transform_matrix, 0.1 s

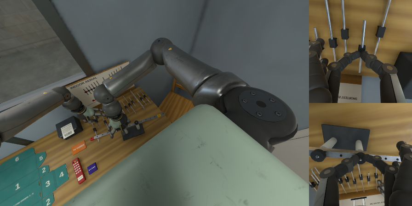R 406 -12 136, 0 6 -100, 7 100 6, 8, tips 0 -12 142, 23 78 145, 0 14 145, -23 77 145. L 612 127 63, -1 -6 -100, -1 100 -6, 0, tips 0 9 144, 23 -78 145, 0 -7 147, -23 -78 145. Base. Camera 111 -41 760, 43 -32 -84, -59 -81 0
right matrix: -0.997 0.075 0.003 0.406 0.075 0.995 0.062 -0.012 0.002 0.062 -0.998 0.136; gripper: 0.008; thumb: 0.000 -0.012 0.142; index: 0.023 0.078 0.145; middle: 0.000 0.014 0.145; ring: -0.023 0.077 0.145
left matrix: -1.000 -0.005 -0.006 0.612 -0.005 0.998 -0.056 0.127 0.006 -0.056 -0.998 0.063; gripper: 0.000; thumb: 0.000 0.009 0.144; index: 0.023 -0.078 0.145; middle: 0.000 -0.007 0.147; ring: -0.023 -0.078 0.145
base: 0.000 0.000 0.000

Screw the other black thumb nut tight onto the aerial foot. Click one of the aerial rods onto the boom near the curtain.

right matrix: -0.997 0.077 0.003 0.406 0.077 0.995 0.059 -0.013 0.002 0.059 -0.998 0.131; gripper: 0.000; thumb: 0.000 -0.010 0.141; index: 0.023 0.084 0.142; middle: 0.000 0.003 0.140; ring: -0.023 0.083 0.143
left matrix: -1.000 -0.006 -0.007 0.612 -0.005 0.999 -0.054 0.127 0.007 -0.054 -0.998 0.064; thumb: 0.000 -0.010 0.134; middle: 0.000 0.020 0.130; ring: -0.023 -0.078 0.144
